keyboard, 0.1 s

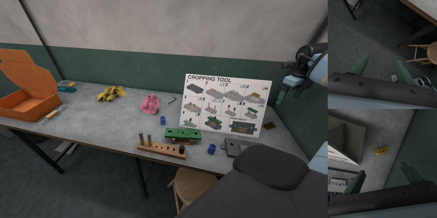R 594 342 499, 15 99 0, 94 -14 30, 91. L -469 400 43, -5 89 46, 99 0 10, 68. Base. Head -32 39. Camera 546, 0 63 78, 100 0 0

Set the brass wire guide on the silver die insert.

R> d5 f16 q1 j1
